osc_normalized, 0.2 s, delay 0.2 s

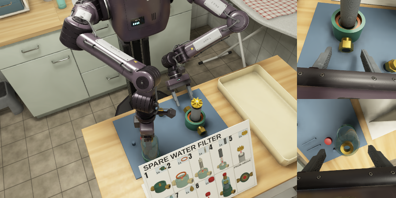R 604 -183 193, 0 0 -100, 94 -35 0, 96. L 427 67 60, 77 1 -64, 1 -100 0, 66. Base. Camera 1099 -322 1046, -60 19 -78, 38 92 -7

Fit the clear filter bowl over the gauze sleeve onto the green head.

[-0.003, -0.003, -0.182, 0.000, 0.000, 0.000, -0.75, 0.002, -0.001, -0.001, 0.000, 0.000, 0.000, -0.20, 0.000, 0.000, 0.000]
